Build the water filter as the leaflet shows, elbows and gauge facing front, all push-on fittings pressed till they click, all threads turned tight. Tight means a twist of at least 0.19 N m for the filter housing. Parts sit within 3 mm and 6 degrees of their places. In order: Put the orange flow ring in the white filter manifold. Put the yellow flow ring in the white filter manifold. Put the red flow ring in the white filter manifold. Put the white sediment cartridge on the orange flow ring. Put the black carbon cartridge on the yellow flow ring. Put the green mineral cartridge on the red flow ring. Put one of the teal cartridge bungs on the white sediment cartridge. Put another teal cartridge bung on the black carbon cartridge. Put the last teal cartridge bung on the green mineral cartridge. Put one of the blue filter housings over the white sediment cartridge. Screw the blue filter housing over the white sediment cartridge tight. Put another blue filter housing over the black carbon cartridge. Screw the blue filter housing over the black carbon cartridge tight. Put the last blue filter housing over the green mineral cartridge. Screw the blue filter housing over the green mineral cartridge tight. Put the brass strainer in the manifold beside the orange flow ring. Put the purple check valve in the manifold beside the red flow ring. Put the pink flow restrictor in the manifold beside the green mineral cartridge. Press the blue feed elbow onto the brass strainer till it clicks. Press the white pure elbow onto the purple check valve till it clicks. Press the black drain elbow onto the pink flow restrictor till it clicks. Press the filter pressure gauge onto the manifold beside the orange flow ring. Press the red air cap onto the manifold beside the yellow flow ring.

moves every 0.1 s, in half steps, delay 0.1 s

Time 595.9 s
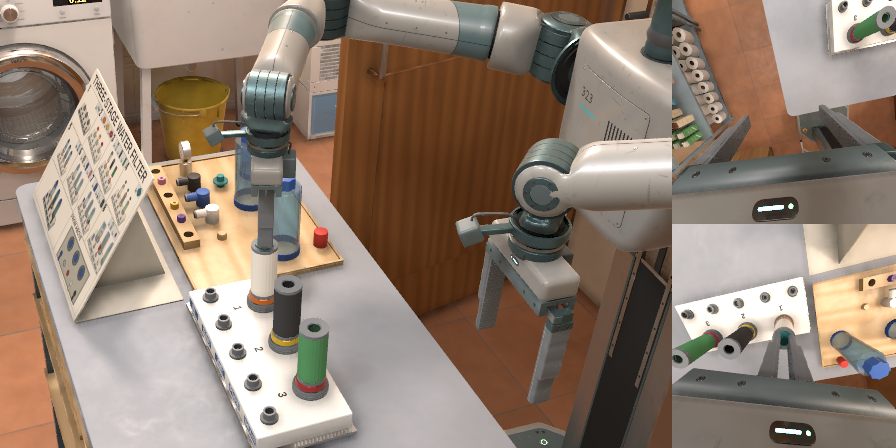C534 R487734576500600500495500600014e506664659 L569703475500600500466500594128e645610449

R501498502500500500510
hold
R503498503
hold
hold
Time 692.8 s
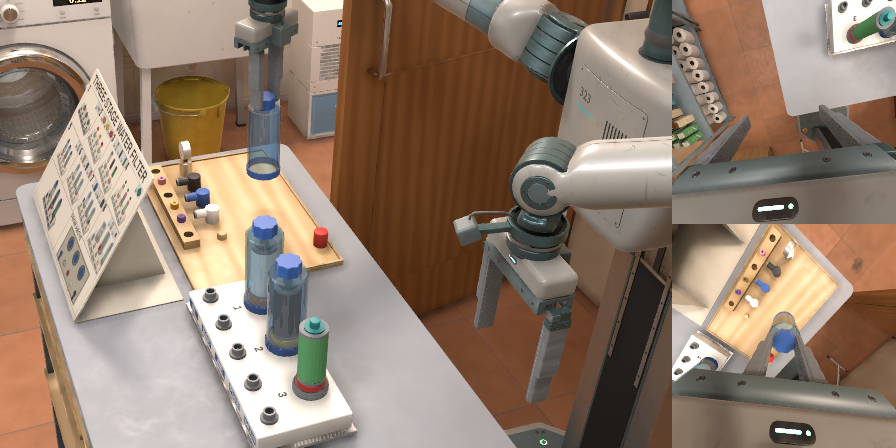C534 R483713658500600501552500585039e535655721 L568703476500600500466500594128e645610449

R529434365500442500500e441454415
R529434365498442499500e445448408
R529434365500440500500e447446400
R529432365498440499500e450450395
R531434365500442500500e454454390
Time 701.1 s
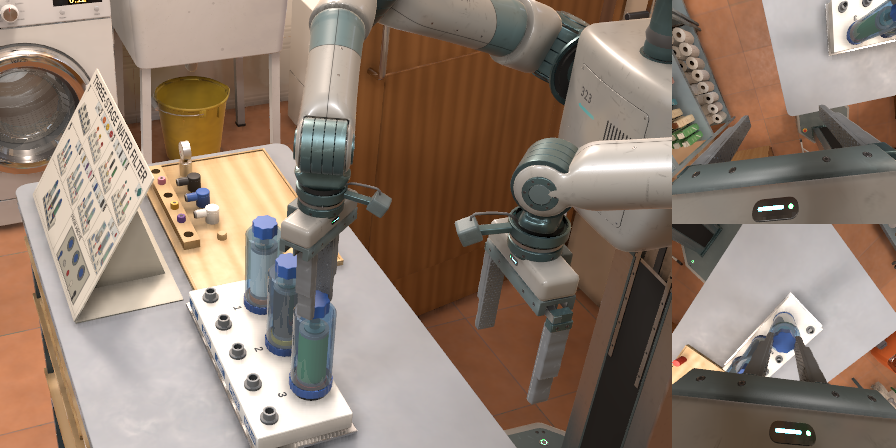C534 R508726525500600500431500428039e523631606 L568703476500600500466500594128e645610449

R503504503500592500500
R503504503500548500500
hold
hold
hold
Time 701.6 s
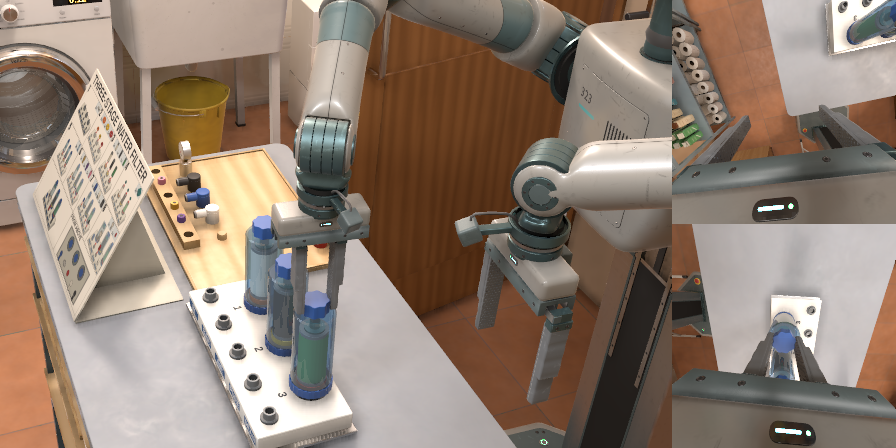C534 R508726525500600500404500470039e525628604 L568703476500600500466500594128e645610449

R501498502
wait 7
R501498502500498500512
R501500502500482500500
R503504503500458500500
R503504505500424500500
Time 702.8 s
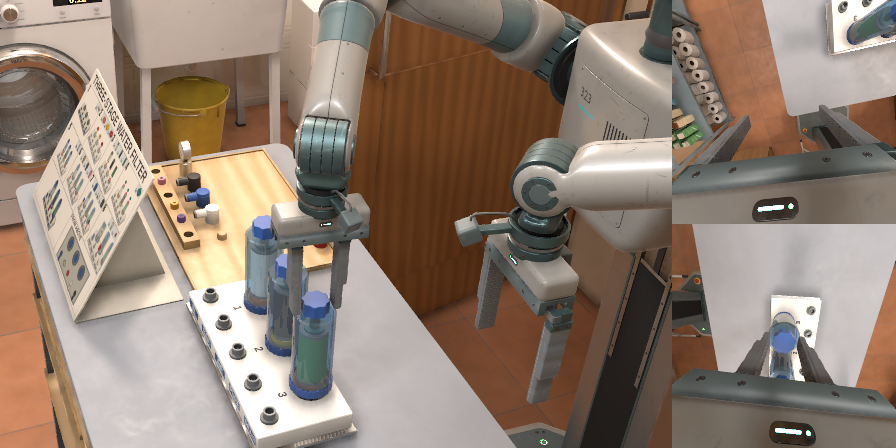C534 R508726525500600500406500465051e525629604 L568703475500600500466500594128e645610449

R501502504499394502500
R501498504499376502500
R501498502500368500500
R501498502500366500500
R501500502500366500500
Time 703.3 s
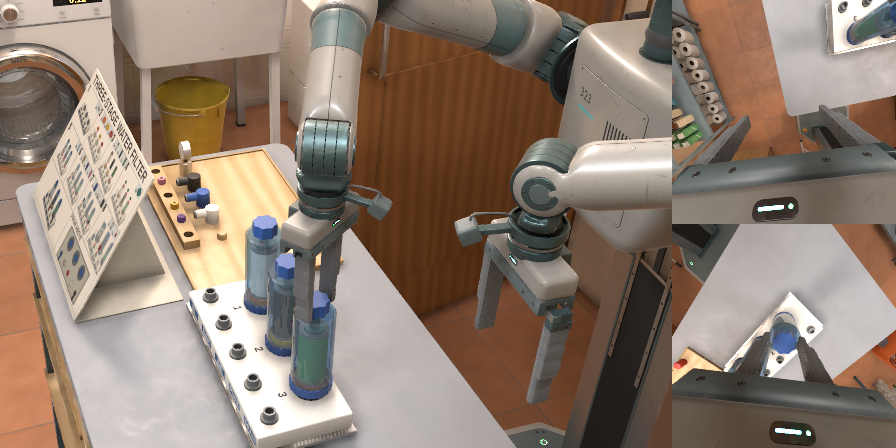C534 R508727525500600500464500407051e520636607 L568703475500600500466500594128e645610449

R501498502499366502500
R503498503499366502500
R503498505500368500500
R501498504500368500500e491526502
R501498502500368500500
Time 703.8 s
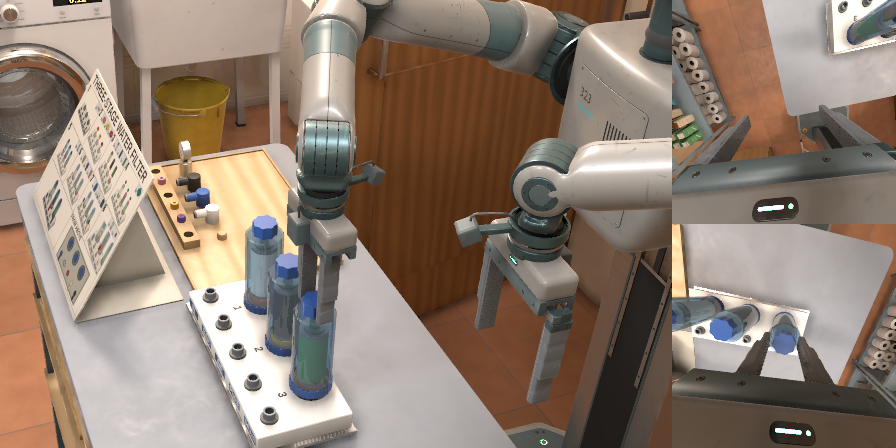C534 R508727525500600500561500421051e517643609 L568703475500600500466500594128e645610449

R501498502500366500500
R501498502500366500500
R501498502500366500500
R501498502500366500500
R501498502500366500500
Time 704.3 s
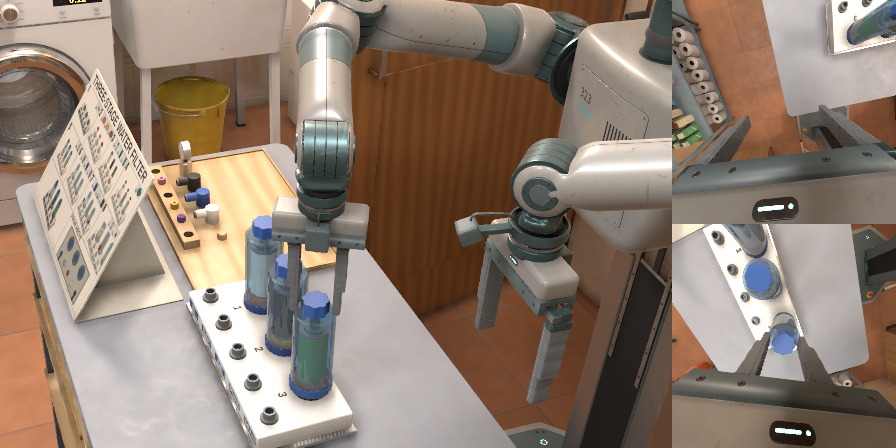C534 R508726525500600500599500511051e515648610 L568703475500600500466500594128e646610449

R501500502500368500500
R501498502500368500500e497520497
R501498504500366500500
R501498504500366500500
R501498504499366502500
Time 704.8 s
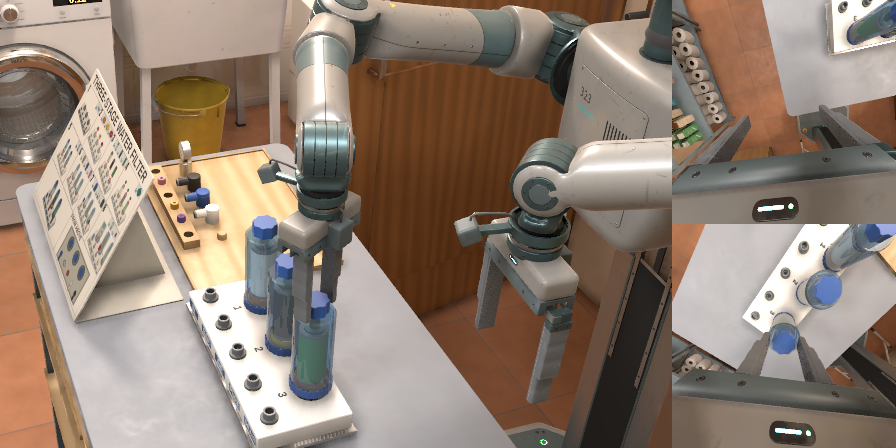C534 R508726525500600500542500591051e514653610 L568703475500600500466500594128e645610449

R501498502500372500460
R501498502500396500460
R503498505500436500460
R503500505500508500500
R503500505500574500500e505490491
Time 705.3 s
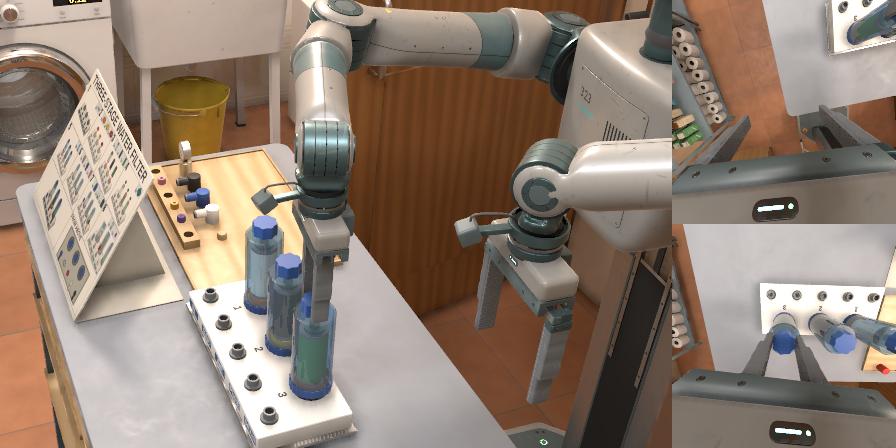C534 R508726525500600500468500595041e513655611 L568703475500600500466500594128e645610449

R503500505500618500500
R503500505500634500500
R503500505500638500500
R503500505500640500500
R503500505500638500500e507484491
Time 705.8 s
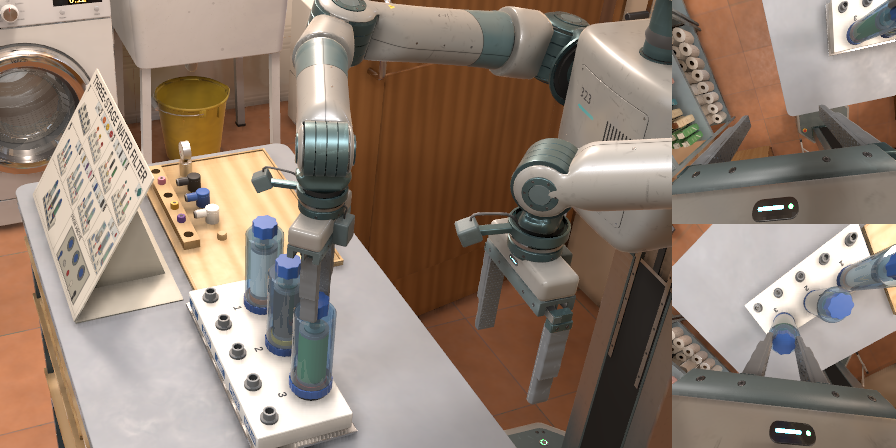C534 R508727525500600500553500585041e514652611 L568703475500600500466500594128e645610449

R503500503500638500500
R503500503498638499500
R501500502498638499500e508478492
R501500502498638499500
R501500502498640499500
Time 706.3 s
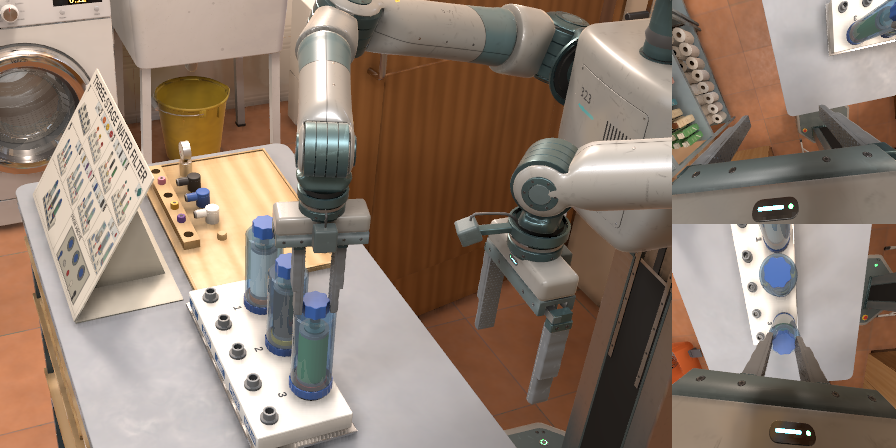C534 R508727525500600500600500496041e516646610 L568703475500600500466500594128e645610449

R501500502498642499500
R501500502498644499500
R501500502498644499500
R501500504498644499500e513472489
R501500504498644501500
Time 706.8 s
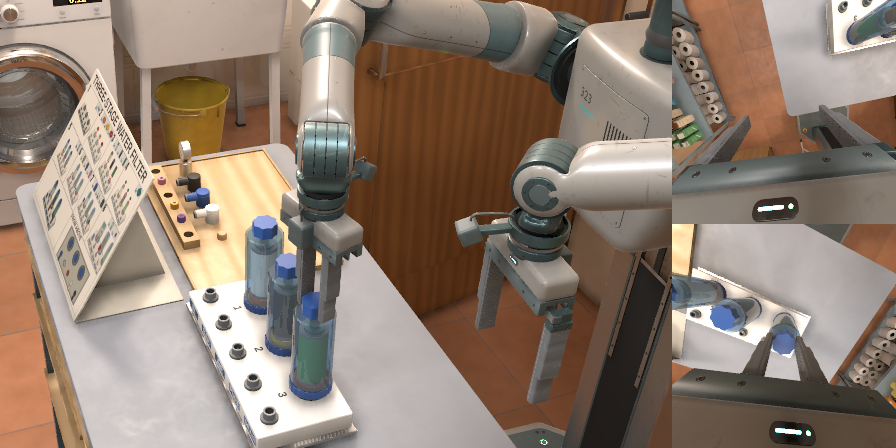C534 R508727525500600500552500415041e517642608 L568703475500600500466500594128e645610449

R501500504498644501500
R499500504499644502500
R501500504499644502500
R501500504499644502500
R501500504499644502500
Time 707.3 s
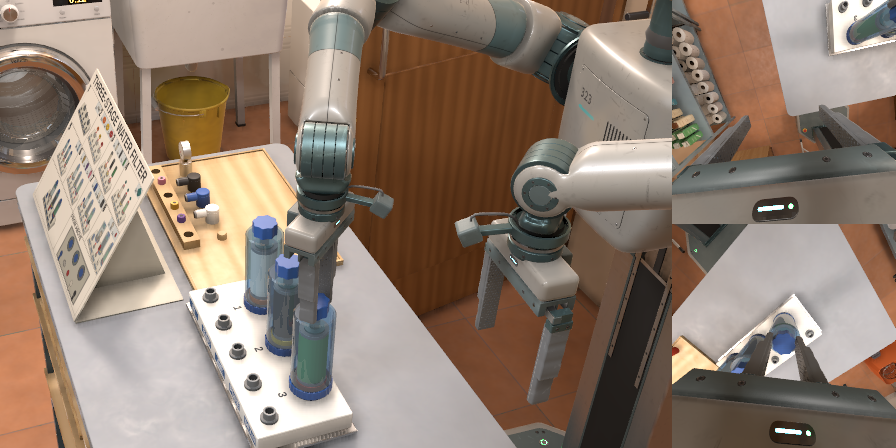C534 R508727525500600500438500421041e522633606 L568703475500600500466500594128e645610449

R500500506499618502500
R500500506499570502500
hold
R500500506499508502500
hold
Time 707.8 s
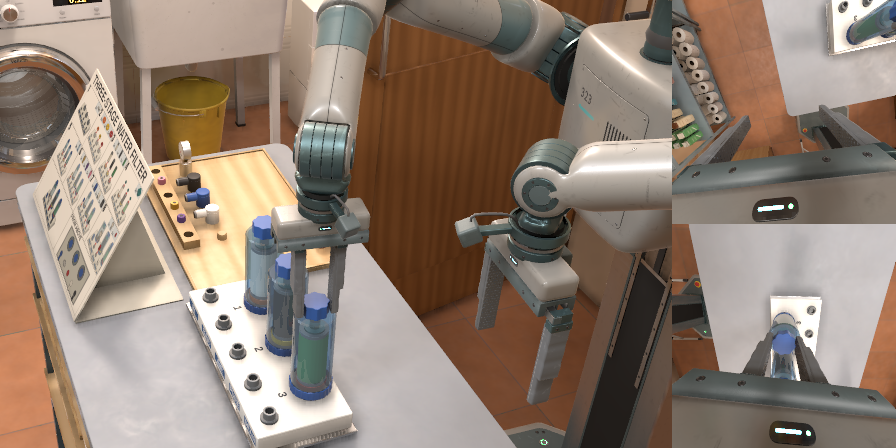C534 R508727525500600500403500474041e524630604 L568703475500600500466500594128e645610449

hold
hold
R501498504500500500500
hold
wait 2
R501498502500500500500
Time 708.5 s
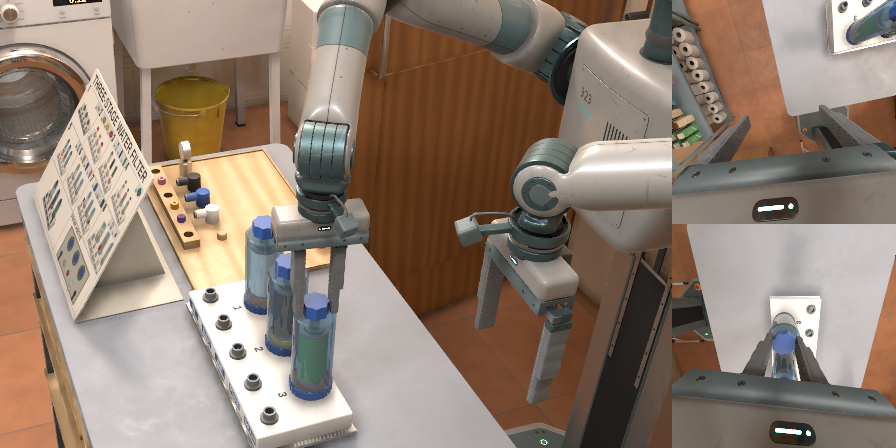C534 R508727525500600500403500476041e524630604 L568703475500600500466500594128e645610449

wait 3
R501498504499478502511
R500500506499454502500
R500500506499418502500
R503498505500392500500
R503498503500374500500
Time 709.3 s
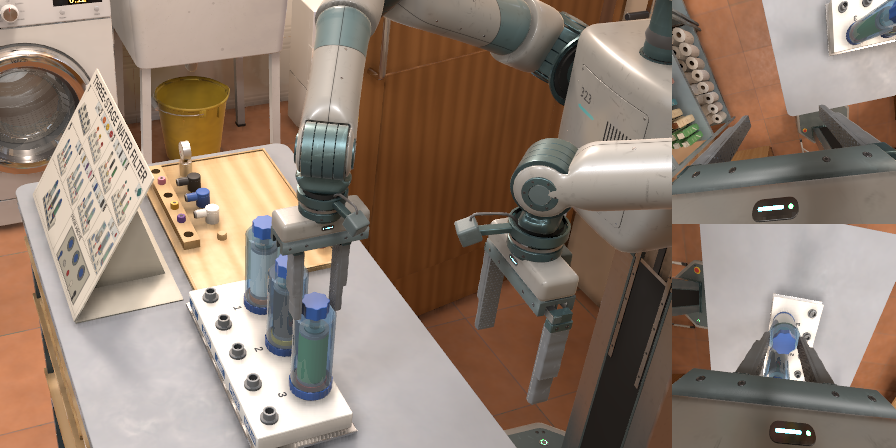C534 R508727525500600500412500453052e523631605 L568703475500600500466500594128e645610449

R501498502500368500500
R501498504500366500500
R501498502500368500500
R501498502499368502500
R501498502499368502500
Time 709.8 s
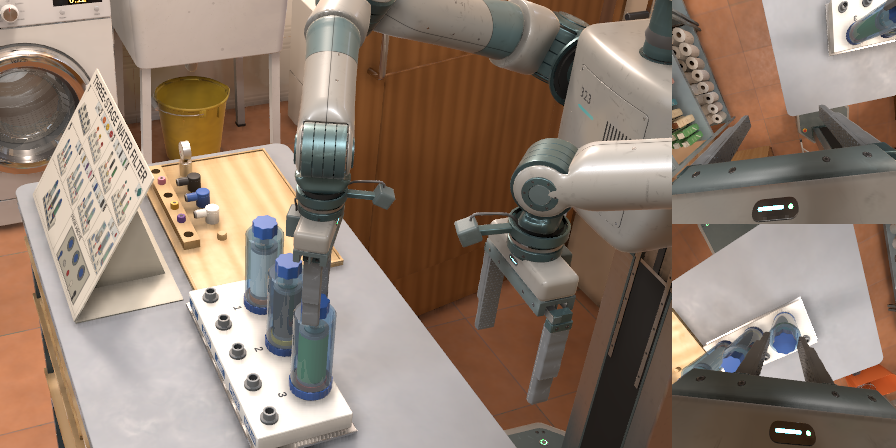C534 R508727525500600500501500400052e518640608 L568703475500600500466500594128e646610449

R501498504500366500500
R501498504500366500500e491526502
R501500502500366500500
R501498502500366500500
R503498503500366500500
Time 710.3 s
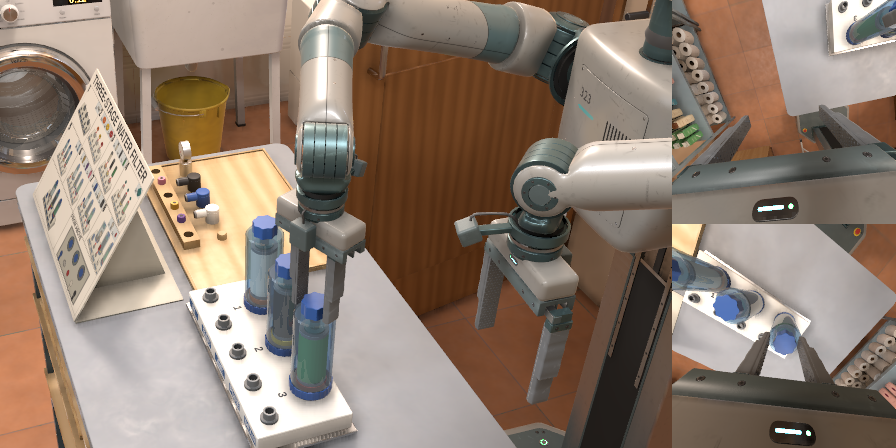C534 R508727525500600500586500449052e516646609 L568703475500600500466500594128e646610449

R501498502500368500500
R501498502500368500500
R501500502500366500500
R501498502500366500500
R501498504500366500500e496520499
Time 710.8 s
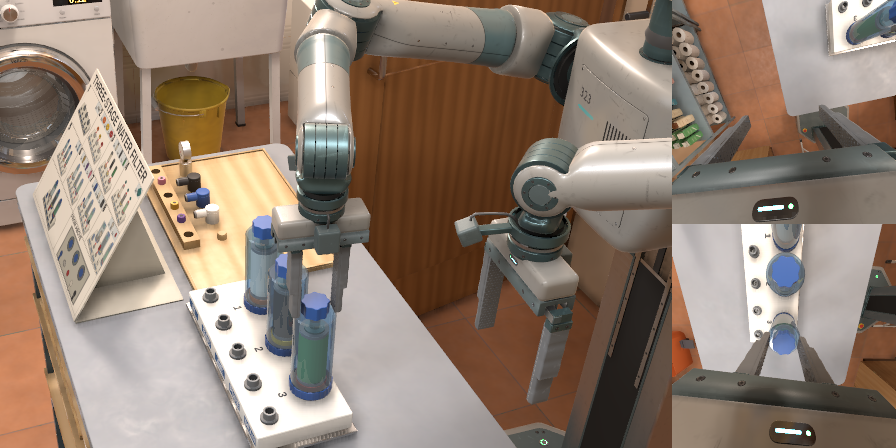C534 R508727525500600500588500547052e514651610 L568703475500600500466500594128e646610449

R501498504500368500500
R501498502500366500500
R503498503500366500500
R503498503500372500460
R501498502500396500460
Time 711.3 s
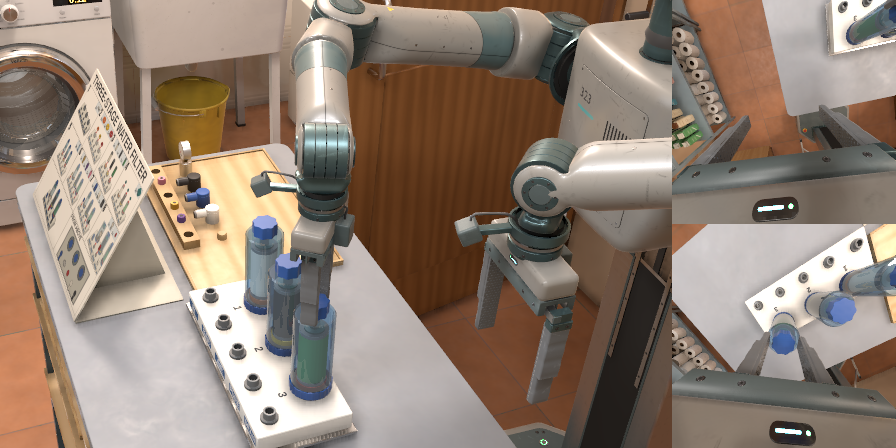C534 R508727525500600500506500600052e513655611 L568703475500600500466500594128e646610449

R501498504500436500460
R501498504500508500500
R501500504500574500500e504490493
R501500504500618500500
R501500504500634500500
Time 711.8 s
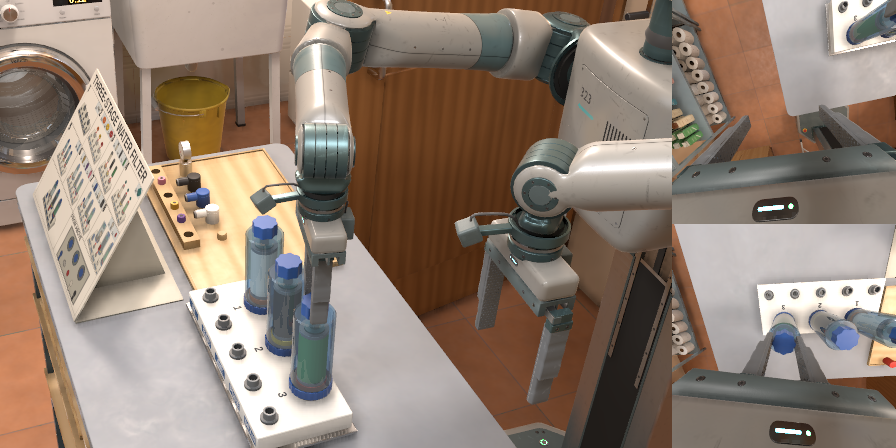C534 R508727525500600500497500600041e513654611 L568703475500600500466500594128e646610449

R501500504500638500500
R501500504500638500500
R501500504500638500500e507484491
R501500504500638500500
R501500504500638500500
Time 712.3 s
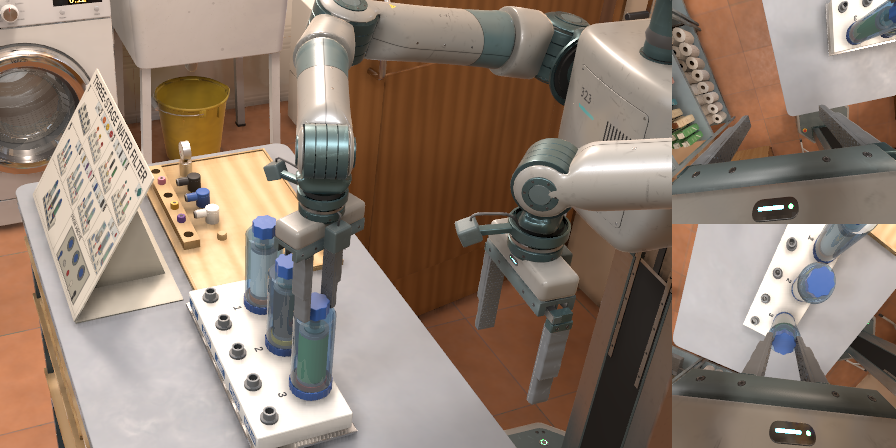C534 R508728525500600500585500553041e514651610 L568703475500600500466500594128e645610449

R501500504500638500500
R501500504500638500500e509480490
R501500504498640499500
R501500504498642499500
R501500504498644499500
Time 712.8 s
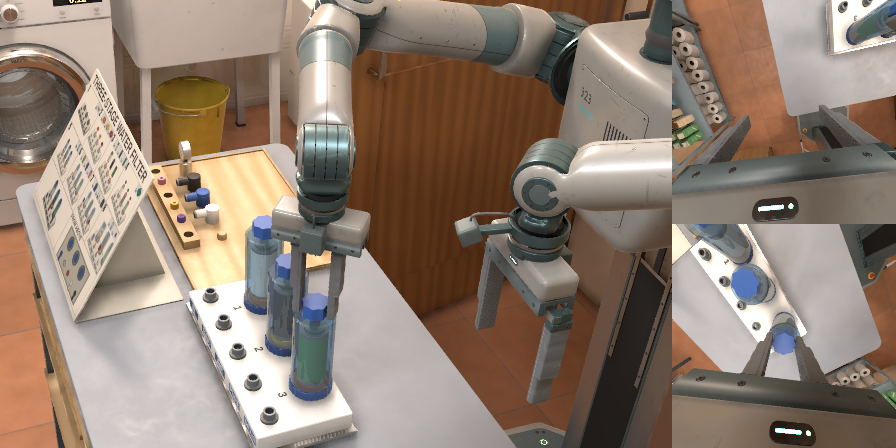C534 R508728525500600500587500451041e516645609 L568703475500600500466500594128e645610449

R501500504498644499500
R501500504498644499500e513472489
R501500504498644499500
R501500504498644499500
R501500504498644499500
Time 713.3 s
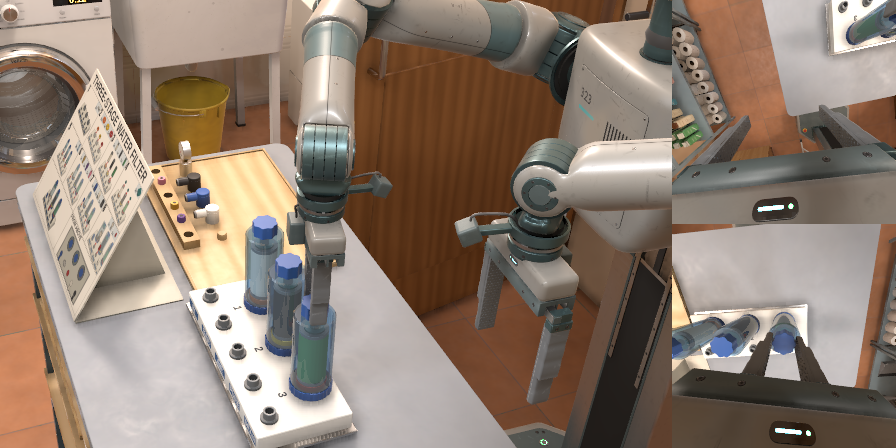C534 R508728525500600500496500400041e519639607 L568703475500600500466500594128e645610449

R501500504500644500500
R501500504499644502500
R501500504499644502500
R501500504499618502500
R501498504499572502500
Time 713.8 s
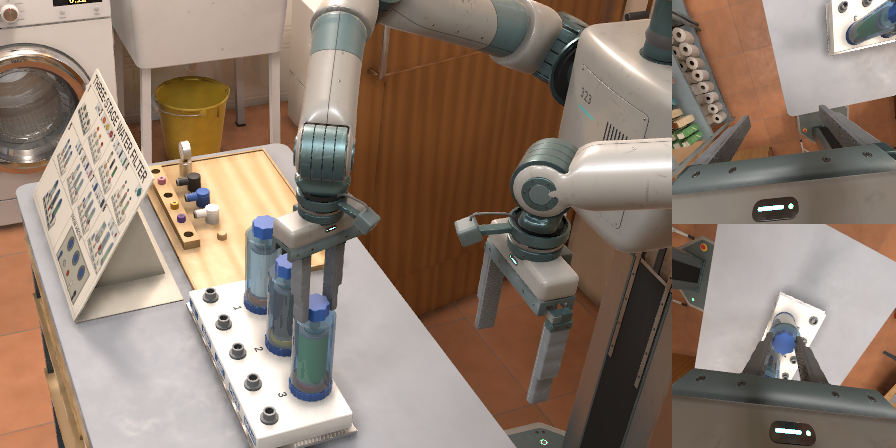C534 R508728525500600500409500458041e523632605 L568703475500600500466500594128e645610449

hold
hold
hold
hold
R501498504499480502510
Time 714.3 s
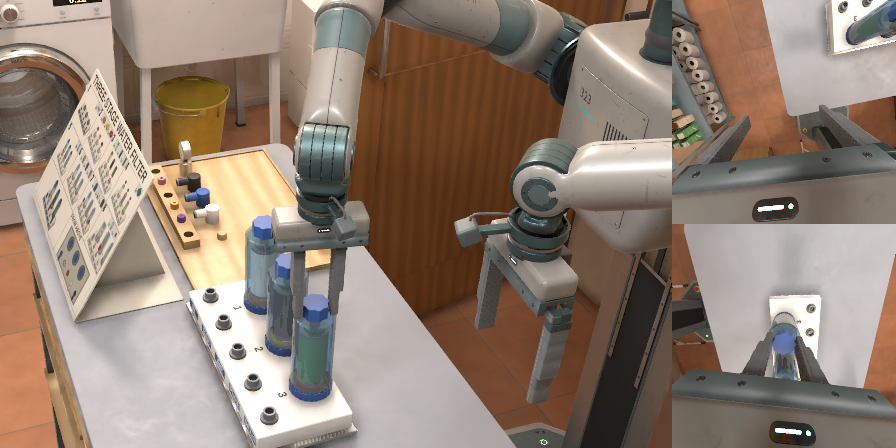C534 R508728525500600500402500478041e524631604 L568703475500600500466500594128e645610449

R501498504499456502500
R501498504499420502500
R503498503500392500500
R501498502500374500500
R501500502500368500500
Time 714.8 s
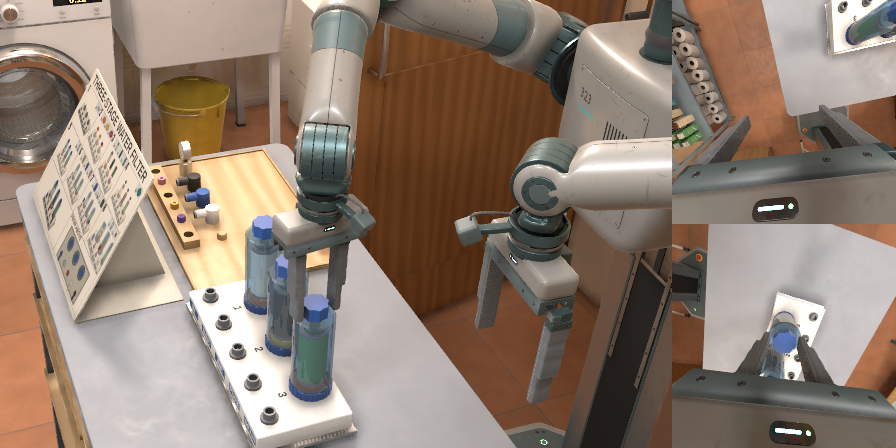C534 R508728526500600500425500433051e521636606 L568703476500600500466500594128e645610449

R501498502500368500500e486532506
R501498502500366500500
R501498502500366500500
R501500502499366502500
R501498502498368501500
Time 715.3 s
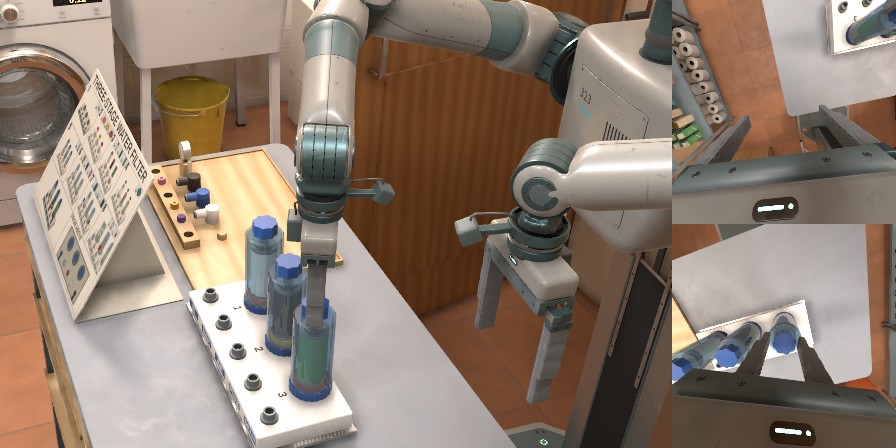C534 R508728525500600500508500400051e518641608 L568703475500600500466500594128e646610449

R501498502500368500500
R501498502500366500500
R501498502500366500500e492528498
R501498502500366500500
R503498503500366500500
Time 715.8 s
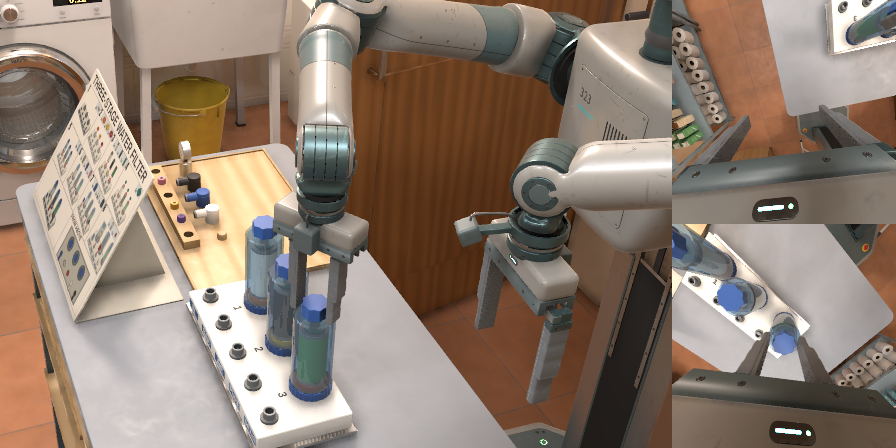C534 R508728525500600500593500464051e515648610 L568703475500600500466500594128e646610449

R503500505500366500500
R501498504500368500500
R501498504500368500500e497518497
R501498502500368500500
R501498502500366500500
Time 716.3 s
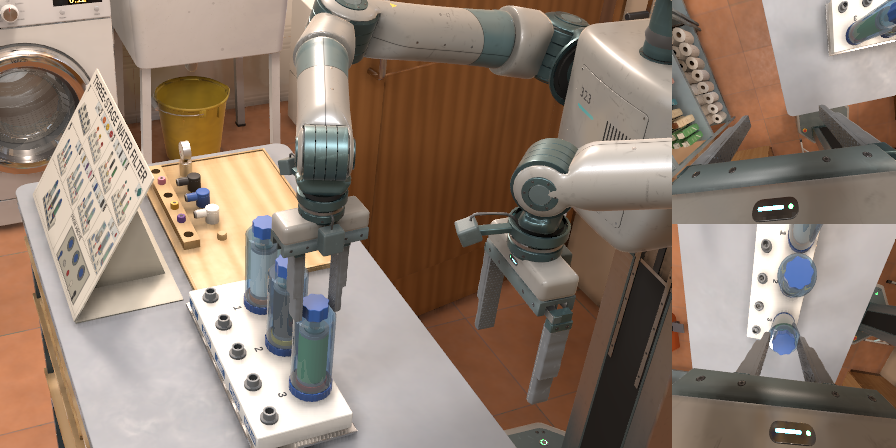C534 R508728525500600500579500561051e514652610 L568703475500600500466500594128e645610449

R501498502500366500500
R501498502500366500500
R501498502500372500460
R501498502499396502460
R503498505500436500461
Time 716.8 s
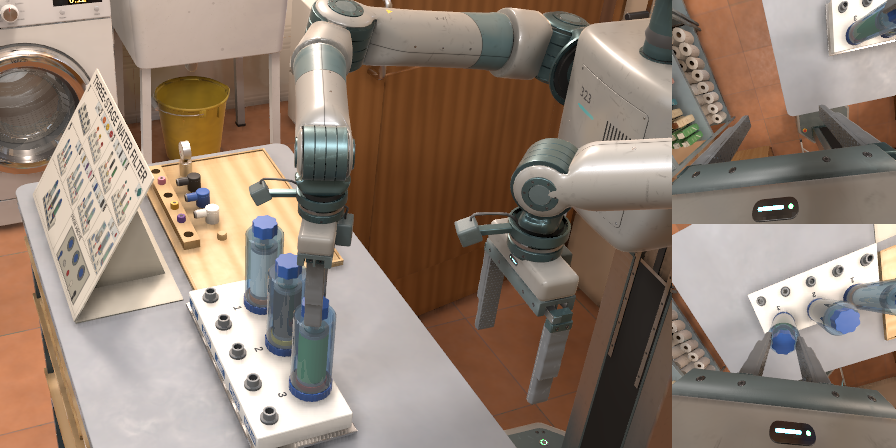C534 R508728525500600500491500600039e513656611 L568703475500600500466500594128e645610449

R503498505500508500500
R503498505500574500500e504490493
R503500505500618500500
R503500505500634500500
R503500505500640500500
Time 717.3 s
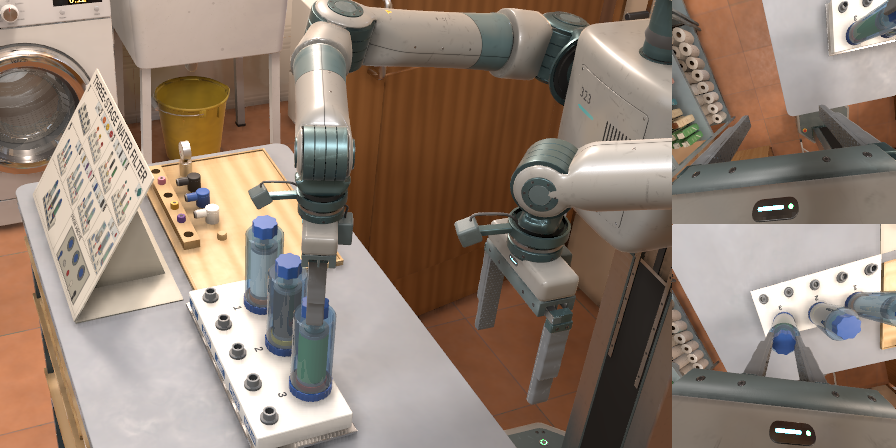C534 R508728525500600500520500598039e513654611 L568703475500600500466500594128e646610449

R501500504500640500500
R501500504500640500500
R501500504500640500500e508478494
R501500504500640500500
R501500504500640500500
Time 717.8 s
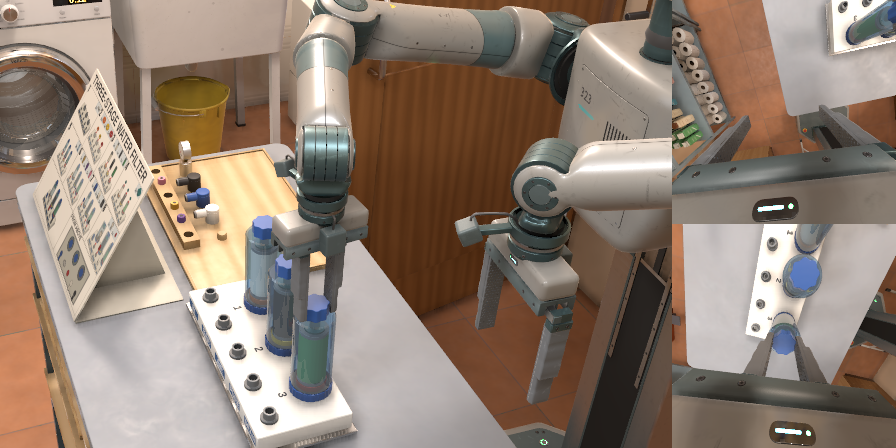C534 R508728525500600500595500530039e515650610 L568703475500600500466500594128e645610449

R501500504500638500500
R501500504500638500500
R501500504500638500500
R501500504500638500500
R501500504500638500500e511478491
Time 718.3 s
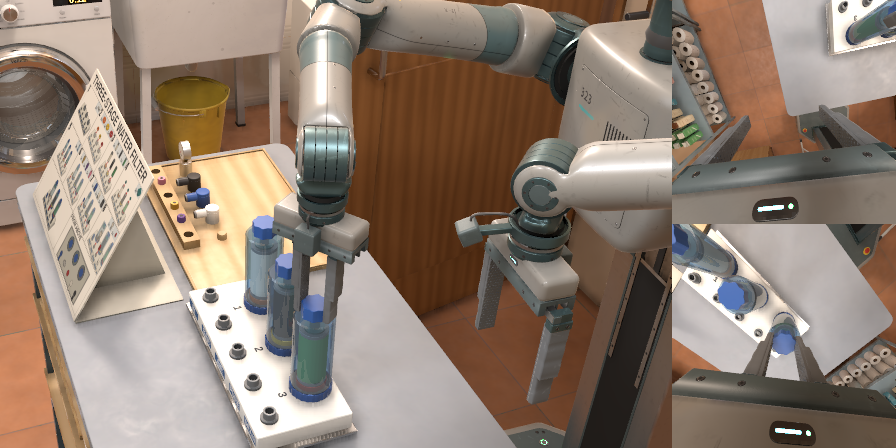C534 R508729525500600500573500432039e516645609 L568703475500600500466500594128e645610449

R501500504498638499500
R501500504498638499500
R501500504498638499500
R501500504498638499500e516470486
R501500504498630499500
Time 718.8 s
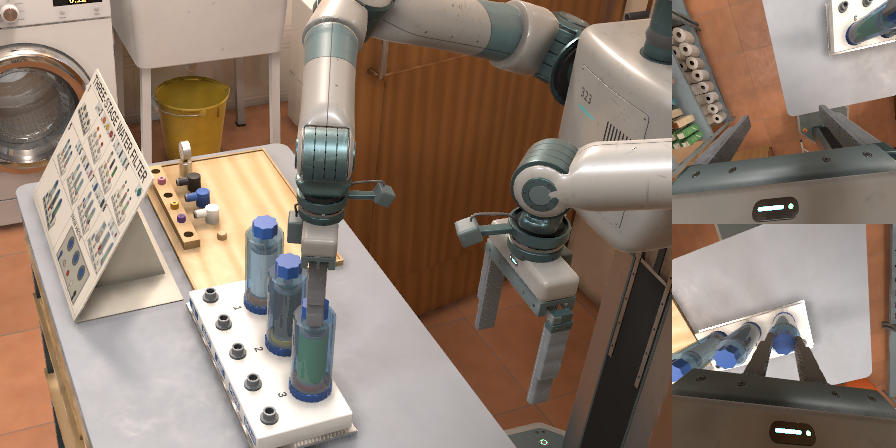C534 R508729525500600500477500403039e519639607 L568703475500600500466500594128e645610449

R501498504500590500500
R501498504500546500500
hold
hold
hold
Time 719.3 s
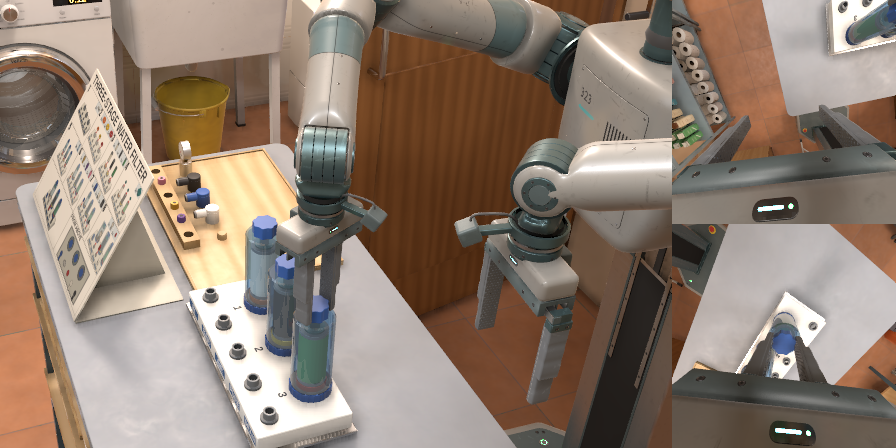C534 R508729525500600500432500427039e521636606 L568703475500600500466500594128e645610449

R501498504499522502500
R501498504500546500500
R501498504500562500500
R501498504499562502500
R501498504499544502500
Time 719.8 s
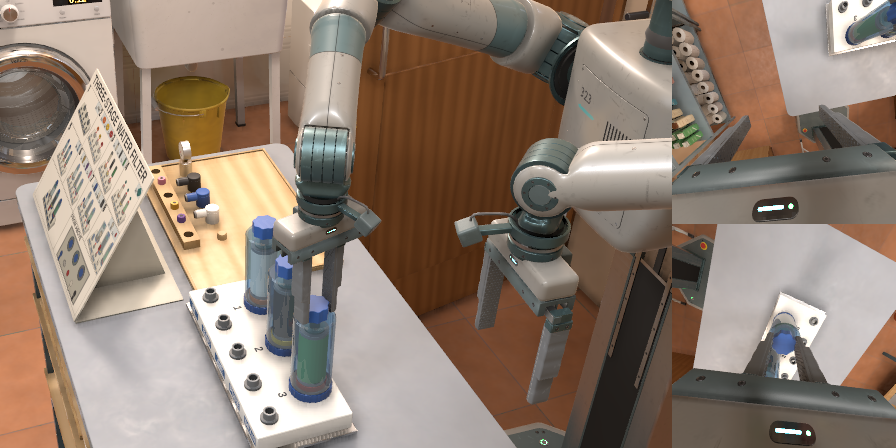C534 R508729525500600500418500443039e522634605 L568703475500600500466500594128e645610449

hold
hold
hold
hold
R501498504499502502512
